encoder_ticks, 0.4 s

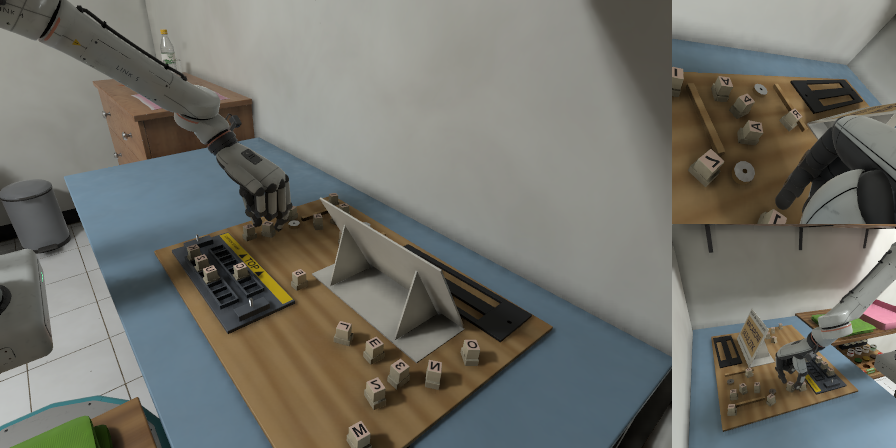R joints -7 19 110 -64 51 84, 646 -41 47, 0 0 -100, 57 -82 0, 17, tips 21 39 177, 22 93 178, 9 62 105, -14 57 94, -31 56 84. Torso joints 424. Base. Camera 295 -806 511, 51 71 -49, 81 -58 0
1973,2263,3300,1325,2629,3001,17,21,39,177,22,93,178,9,62,105,-14,57,94,-31,56,84,424,0,0,2048

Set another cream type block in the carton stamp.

1972,2268,3303,1318,2623,3015,7,22,46,177,23,84,178,8,62,105,-14,57,93,-30,56,84,424,0,0,2048
